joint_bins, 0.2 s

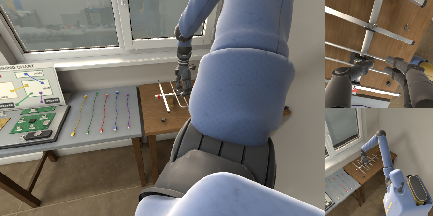R joints -4 135 -53 111 -27 29 -38, 338 -838 123, -6 5 -100, -79 60 8, 30, tips 0 -27 176, 15 27 178, -15 26 178. Torso joints 588. Base. Head -63 40. Camera 91 -84 653, 35 -68 -64, -89 -45 0

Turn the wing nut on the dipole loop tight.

125 126 136 126 124 130 134 50 128 129 128 128 128 128 128 128 128 128 128 128 128 128 128
